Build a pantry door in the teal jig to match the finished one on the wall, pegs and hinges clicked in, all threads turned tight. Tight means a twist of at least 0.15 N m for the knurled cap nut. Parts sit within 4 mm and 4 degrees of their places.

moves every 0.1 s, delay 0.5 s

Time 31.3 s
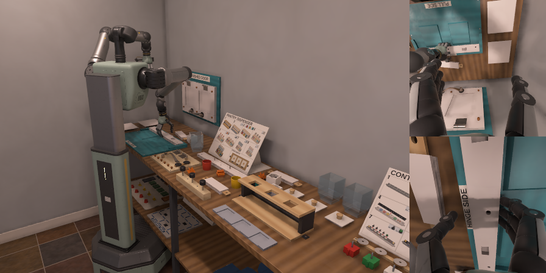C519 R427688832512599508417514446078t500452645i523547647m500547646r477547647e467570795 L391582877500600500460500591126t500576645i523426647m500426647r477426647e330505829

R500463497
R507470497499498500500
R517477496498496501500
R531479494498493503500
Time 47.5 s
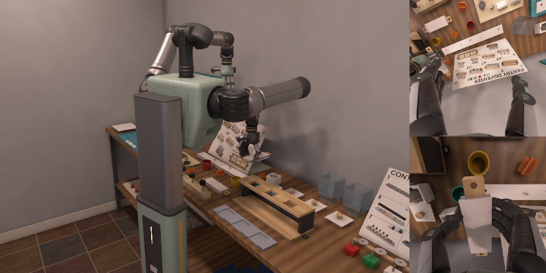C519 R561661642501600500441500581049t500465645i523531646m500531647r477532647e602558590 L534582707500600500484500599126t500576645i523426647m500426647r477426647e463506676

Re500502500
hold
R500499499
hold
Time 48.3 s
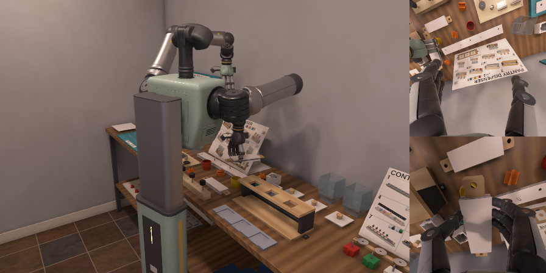C519 R545660638500600500467500594049t500465645i523531646m500531647r477532647e597556597 L534582707500600500484500599126t500576645i523426647m500426647r477426647e463506676

B484535509
B480544511
B477551513
B475556514
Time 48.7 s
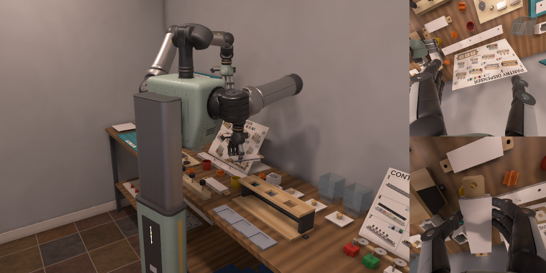C519 R544660639500600500466500594049t500465645i523531646m500531647r477532647e596556597 L533582707500600500484500599126t500576645i523426647m500426647r477426647e462506676

B474559515
B474560515
B474559515
B475556514
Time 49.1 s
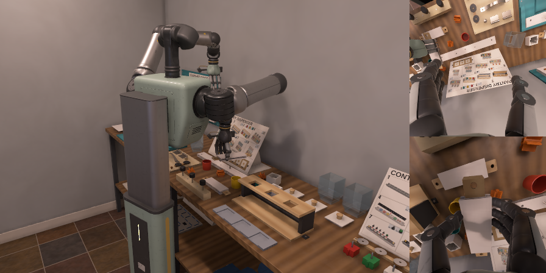C519 R525660646500600500464500593049t500465645i523531646m500531647r477532647e580556605 L511582714500600500481500598126t500576645i523426647m500426647r477426647e444505681

B477553513
B480547512
B483539510
B486530508
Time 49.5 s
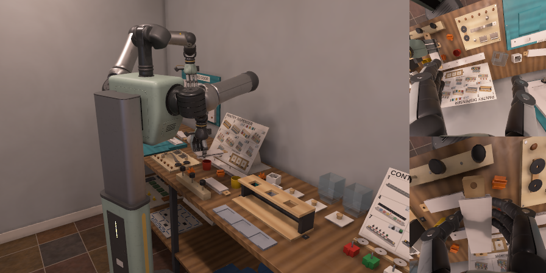C519 R494660657500600500460500591049t500465645i523531646m500531647r477532647e552556618 L477582724500600500477500597126t500576645i523426647m500426647r477426647e412506687

B491519505
B496510502
B501506500
B506513500
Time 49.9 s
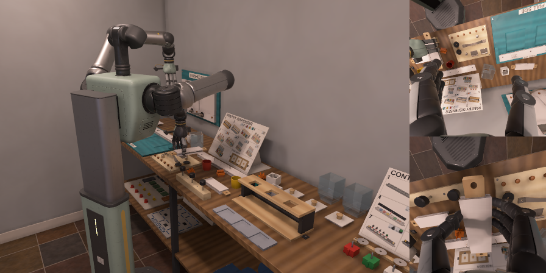C519 R466660665500600500456500590049t500465645i523531646m500531647r477532647e525556628 L447582731501600500473500596126t500576645i523426647m500426647r477426647e383506692

B511525500
B515538500
B519548501
B522554501
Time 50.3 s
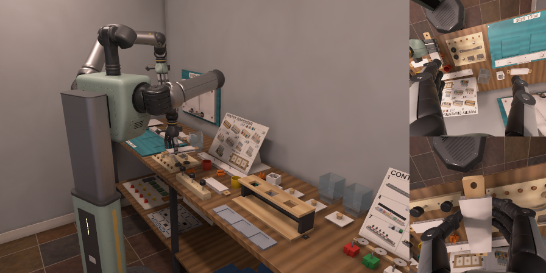C519 R458660667500600500455500589049t500465645i523531646m500531647r477532647e515556631 L438582733501600500472500596126t500576645i523426647m500426647r477426647e372506693

B523557501
B523558500
B522555500
B521550500
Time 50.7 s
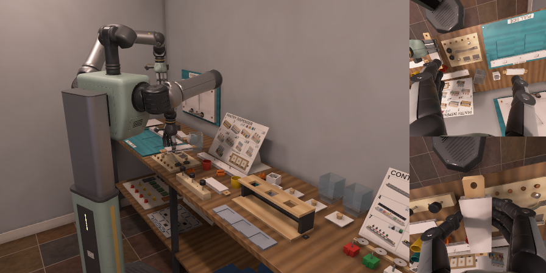C519 R452660677499600500455500589049t500465645i523531646m500531647r477532647e508556641 L432582743500600500472500596126t500576645i523426647m500426647r477426647e366506702

B518543500
Rm500484496r500484496 B514534500
B509523501
B504511501
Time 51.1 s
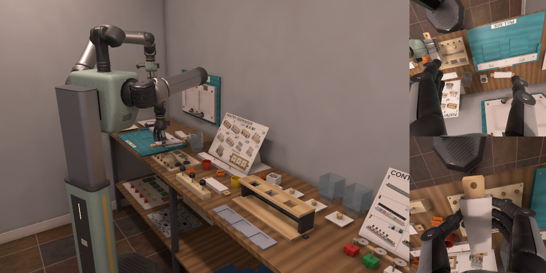C519 R435660700500600500455500589049t500465645i523531646m500531647r477532647e493556663 L415582767500600500472500596126t500576645i523426647m500426647r477426647e350506724

B501506501
B501514504
B503527508
B505540513
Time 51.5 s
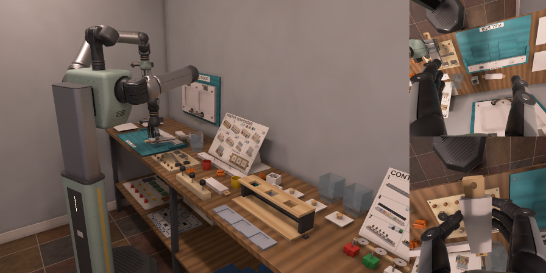C519 R423660717500600499455501589049t500465645i523531646m500531647r477532647e481556682 L403582784501600499472501596126t500576645i523426647m500426647r477426647e337505743

B506550516
B507557518
B507561518
B506560518
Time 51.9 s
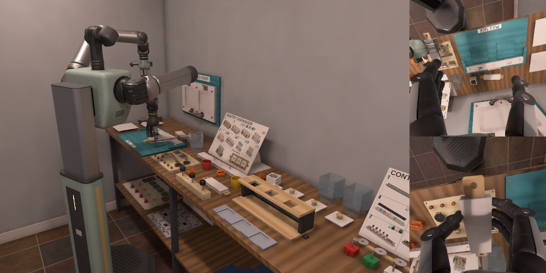C519 R422660718499600501454499589049t500465645i523531646m500531647r477532647e478556684 L401581784499600501471499596126t500576645i523426647m500426647r477426647e334505745

B506557518
B506551517
B505544515
B504534511
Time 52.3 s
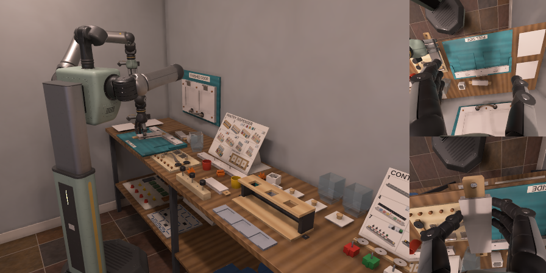C519 R398660738500600500450500586049t500465645i523531646m500531647r477532647e459556703 L374582803500600499466501594126t500576645i523426647m500426647r477426647e313506757

B502522507
B501510503
hold
hold
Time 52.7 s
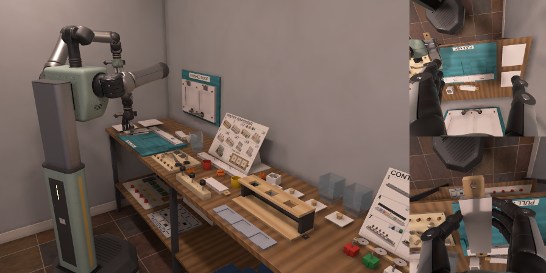C519 R374660754500600500445500584049t500465645i523531646m500531647r477532647e437556724 L347582818500600500461500592126t500576645i523426647m500426647r477426647e288505770

hold
hold
hold
hold
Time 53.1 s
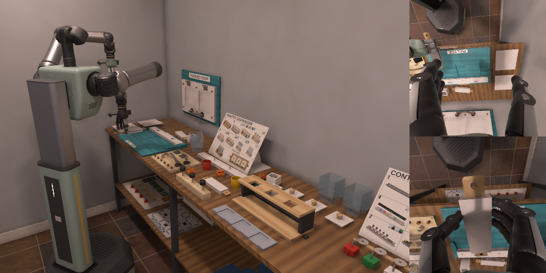C519 R366660759500600500444500583049t500465645i523531646m500531647r477532647e427556732 L337582823501600500460500591126t500576645i523426647m500426647r477426647e277505774

hold
hold
hold
R505501513
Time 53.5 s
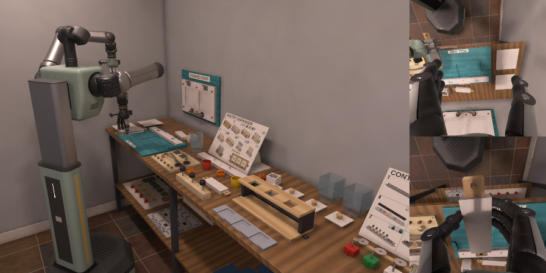C519 R367660759500600500444500583049t500465645i523531646m500531647r477532647e427556732 L338582823500600500460500592126t500576645i523426647m500426647r477426647e277506774

R509503530
R512504541
R514505547
R516505550e484504511
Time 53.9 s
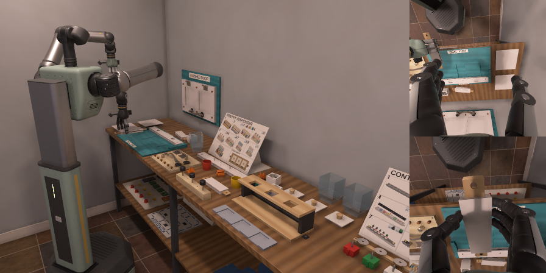C519 R366660759500600500444500583049t500465645i523531646m500531647r477532647e426556732 L338582823500600500460500592126t500576645i523426647m500426647r477426647e277506775

R516506549e479502513
R514508544
R512511537
R508516526
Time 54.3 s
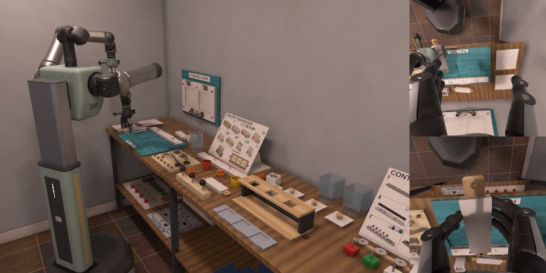C519 R371661773500600499444500583049t500465645i523531646m500531647r477532647e425558734 L338582823500600500460500592126t500576645i523426647m500426647r477426647e277506775

R505520515
R502518506
R501514501
R500507498
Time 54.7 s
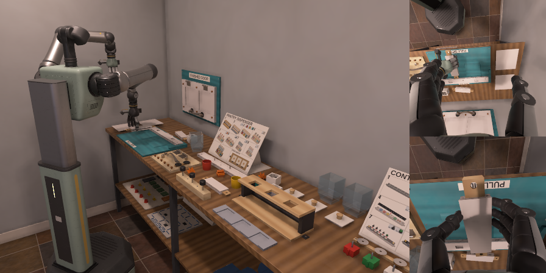C519 R377665794500600499444501583049t500465645i523531646m500531647r477532647e417560739 L338582823500600500460500592126t500576645i523426647m500426647r477426647e277506775

hold
hold
hold
R501511500501501500500
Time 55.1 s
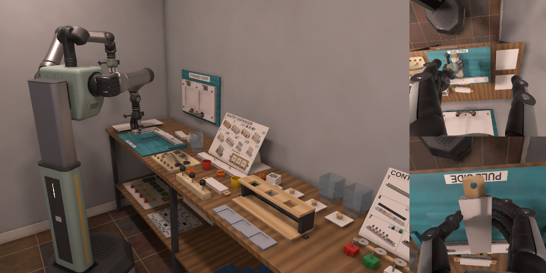C519 R379673800500600499444501583049t500465645i523531646m500531647r477532647e411566742 L338582823500600500460500592126t500576645i523426647m500426647r477426647e277506774

R503523501502502499500
R503529500503502499500
R503527501503502499500
R503522500e492514503
R504514501
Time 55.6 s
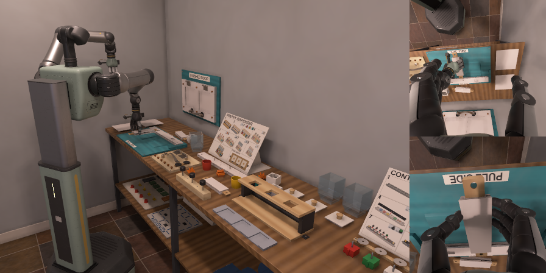C519 R379675800500600500444500583049t500465645i523531646m500531647r477532647e411567742 L338582823500600500460500592126t500576645i523426647m500426647r477426647e277506774

R508507504
R510503505
R511499505
R511499505
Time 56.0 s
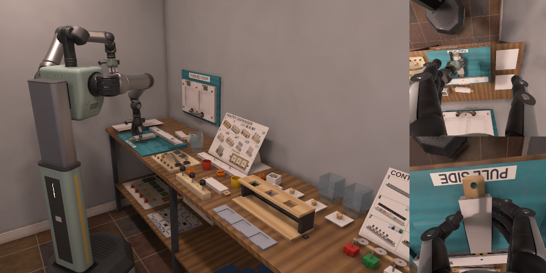C519 R380686801501600503446498584049t500465645i523531646m500531647r477532647e409575742 L338582823500600500460500592126t500576645i523426647m500426647r477426647e277506775

R510499505
R508499504
R505499502
hold
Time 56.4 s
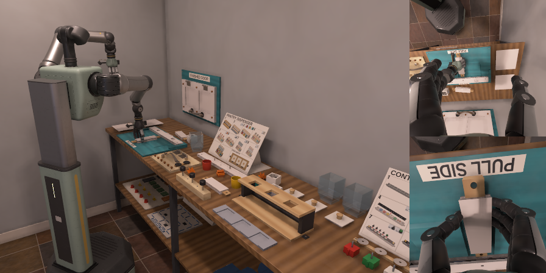C519 R383690803502600503446498584049t500465645i523531646m500531647r477532646e408578743 L338582823500600500460500592126t500576645i523426647m500426647r477426647e277505775

hold
R504499501
R508499504
R509499505
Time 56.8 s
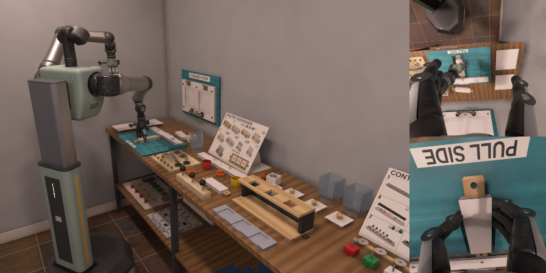C519 R388690806502600503446498584049t500465645i523531646m500531647r477532646e407578743 L338582823500600500460500592126t500576645i523426647m500426647r477426647e277506775

R509499504
R509499504
R508500504
R505499502
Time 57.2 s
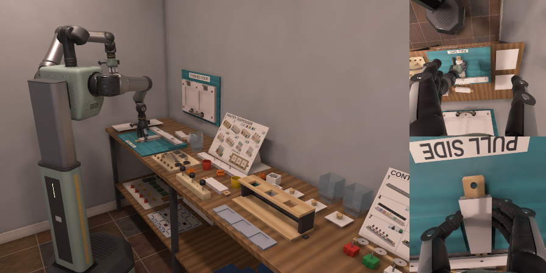C519 R390690807502600503446498584049t500465645i523531646m500531647r477532646e407579743 L338582823500600500460500592126t500576645i523426647m500426647r477426647e277505775

hold
hold
hold
Rt500514497i500492498m500492498r500492498 Lt500496500i500504500m500504500r500504500
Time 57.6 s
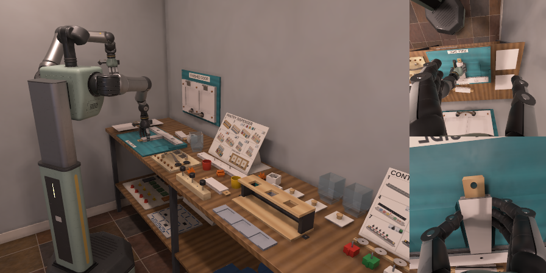C519 R393690810501600503446498584049t500465645i523531646m500531647r477532646e405580743 L338582823500600500460500592126t500576645i523426647m500426647r477426647e277505775

Rt500501500i500499500m500499500r500500501 Lt500493500i500507500m500507500r500507500
Rt500499500i500501500m500501500r500501500 Lt500490500i500510500m500510500r500510500
Lt500489500i500510500m500510500r500510500
Rt500500499i500501500m500501500r500501500 Lt500490500i500510500m500510500r500510500
Rt500499500i500501500m500501500r500501500 Lt500492500i500511500m500511500r500511500
Rt500496500i500506500m500506500r500505500 Lt500494500i500511500m500511500r500511500
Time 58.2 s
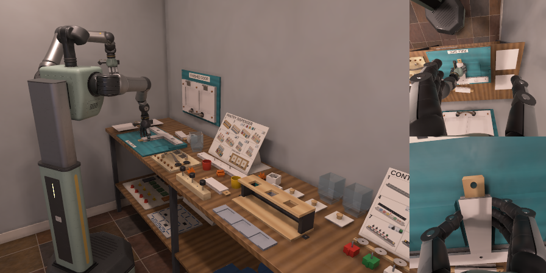C519 R393690810501600503446498584050t500464645i523532646m500532647r477532647e405580743 L338582823500600500460500592125t500572645i523430647m500430647r477430647e277506775

Rt500491500i500511500m500510500r500509500 Lt500494500i500511500m500511500r500511500
Rt500490500i500513500 Lt500494500i500511500m500511500r500511500
R500500498t500488500i500513500m500509500r500508500 Lt500493499i500511500m500511500r500511500
Rt500487501i500513500m500509500r500505500 Lt500492499i500511500m500511500r500511500
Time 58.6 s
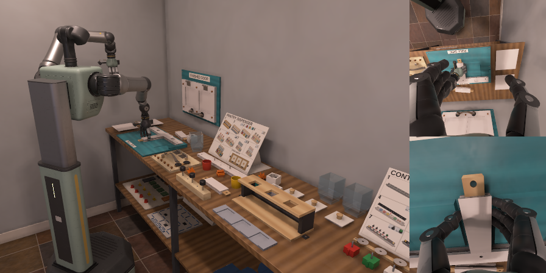C519 R394690810502600503446498584054t500462644i523533646m500533647r477534647e405580743 L338582823500600500460500592101t500561646i523442647m500442647r477442647e277506775

Rt500488501i500506500m500503500r500501500 Lt500491500i500512500m500512500r500512500
Rt500488500i500498500m500499500 Lt500490500i500512500m500512500r500512500
Rt500488500i500495500 Lt500490500i500512500m500512500r500512500
Rt500488500 Lt500490500i500512500m500512500r500512500
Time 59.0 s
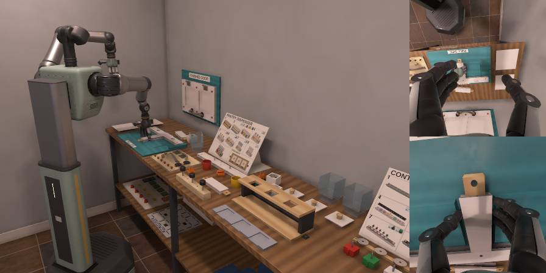C519 R394690810501600504446498584061t500460644i523539646m500539647r477540647e405580743 L338582822500600500460500592084t500556646i523454647m500454647r477454647e277505775

Ri500497500 Lt500490500i500512500m500512500r500512500
Rt500487500 Lt500489500i500506500m500506500r500506500
Lt500488500i500505500m500505500r500505500
Rt500486500 Lt500488500
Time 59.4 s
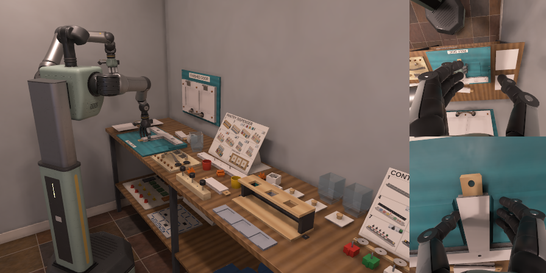C519 R393690811502600504446498584068t500457645i523546646m500543647r477543647e405580744 L337582823500600500460500591058t500545645i523469647m500469647r477469647e277505775

Rt500486499 Lt500487500
Lt500494498i500504499m500504499r500504499
Rt500485499 Lt500481493i500511496m500511496r500511496
Lt500498500i500500499m500500499r500500499
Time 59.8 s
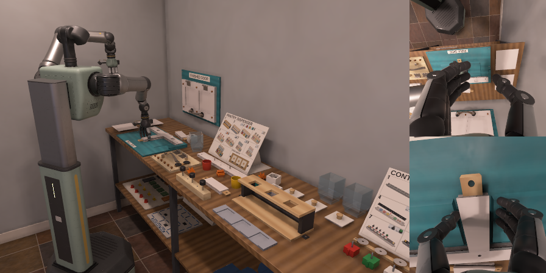C519 R393690811502600504446498584068t500457645i523543646m500542647r477543647e405580744 L337582823500600500460500592037t500534645i523479647m500479647r477479647e277505775

Rt500485499 Lt500494499i500502500m500502500r500502500
R503496494 L499506501502503501500t500504503i500494502m500494502r500494502
R503485494t500484499 L495519507505508502500
R501470497t500496500 L491529512507513502500
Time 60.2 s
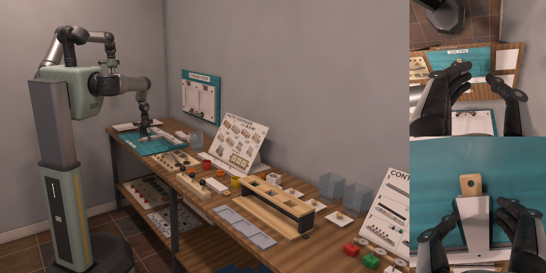C519 R393690811502600504446498584068t500456645i523543646m500542647r477543647e405580744 L337582823500600500460500592024t500524645i523482647m500482647r477482647e277505775

R500459499t500509501 L489534515508515502500
R501453497500498500500t500512501e508468498 L488536516509515502500e489517516
R503452494499495500500e510465496 L488537516510516502500e486521518
R507453491499490500500t500506500 L488536516510516501500e482525519
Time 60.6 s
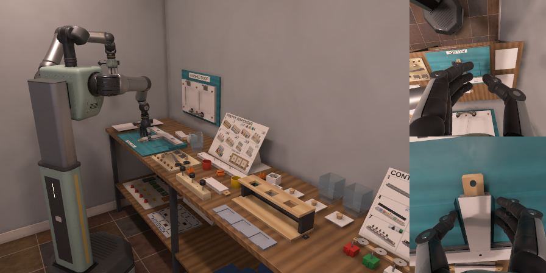C519 R394687810502600503446498584079t500445644i523543646m500542647r477543647e407578743 L337586825499600503465497594019t500519644i523482646m500482646r477482646e276507776

R511455487499486500500 L489535516510516500500e479529520
R513455485499483500500 L489535516510515500500e477532520
R513457485499482501500 L488535516510515499500e475535518
R513458485499483501500 L488535516510516498500e472538516
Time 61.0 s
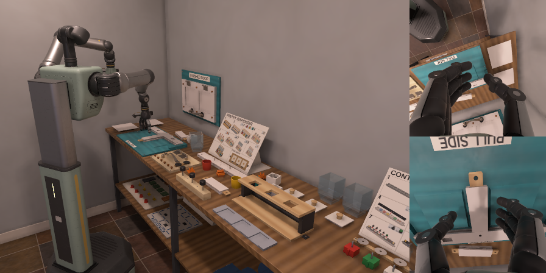C519 R395668809502600504443498582072t500453645i523543646m500542647r477543647e412563741 L332602833498599516488483598022t500520645i523481647m500481647r477481647e270513782

R513457485499483500500 L488536516510516498500e471541514
R512457485500482500500 L488536516510515498500e470542510
R513458484499482500500 L488536516509515497500e469542506
R514458484499483500500 L488536517509516496500
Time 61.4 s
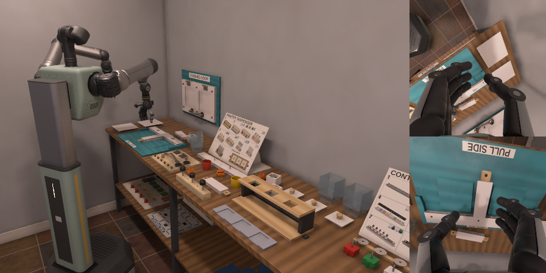C519 R399651805501600503427499569069t500456645i523543646m500542647r477543647e418552737 L328615840502596529508471595022t500520645i523481647m500481647r477481647e262523788

R513457485499483500500 L488536517509516495500
R513458485499482500500 L488536516509516495500e470537495
R514457485499482500500 L488536517509516494500
R513458485499483500500 L487536518508516494500
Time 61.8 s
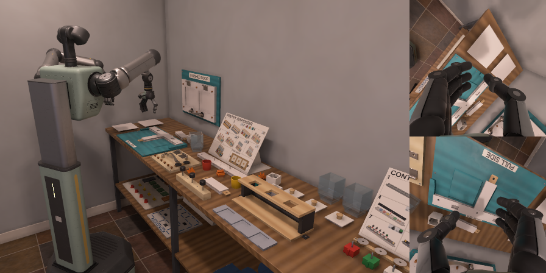C519 R404633799500600503412499547069t500456645i523543646m500542647r477543647e424538729 L322632848513591540528458586022t500520645i523481647m500481647r477481647e249539794

R513458485499482500500 L488535518508516493500e484529494
R514458484499482500500e495487494 L488535518508516493500e488532495
R514458485500482500500e488474484 L488536518507516492500
R513461486500483500500e483470484 L489534518507515492500
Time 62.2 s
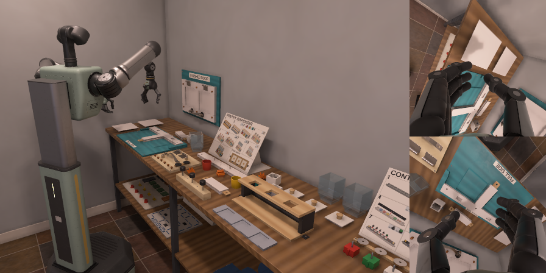C519 R411612792500600501402499518069t500456645i523543646m500542647r477543647e426523718 L317650857531583547546444569022t500520645i523481647m500481647r477481647e232559792

R511463486500485499500 L489530516506514492500
R508475490499490500500 L493522511504511494500
R504489495 L498510504
R502499498
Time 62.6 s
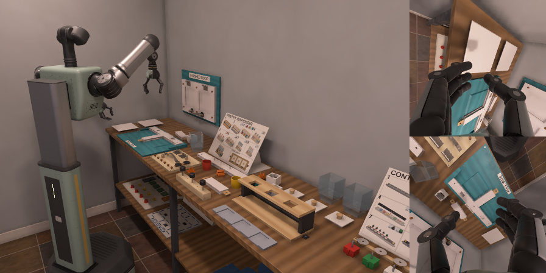C519 R415596787499600500400499495069t500456645i523543646m500542647r477543647e425517712 L312664865547575547553434553022t500520645i523481647m500481647r477481647e227568790

R501500498500500500500 L502498498501500500500
hold
hold
R500500498
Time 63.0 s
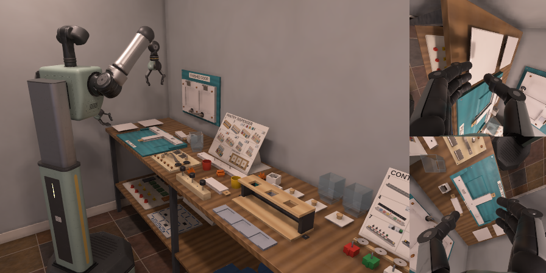C519 R419583782500600500403500476069t500456645i523543646m500542647r477543647e420506705 L308676871561567542555426538022t500520645i523481647m500481647r477481647e229578790

hold
R502501498 L501498498
R502501498 L501497498
hold
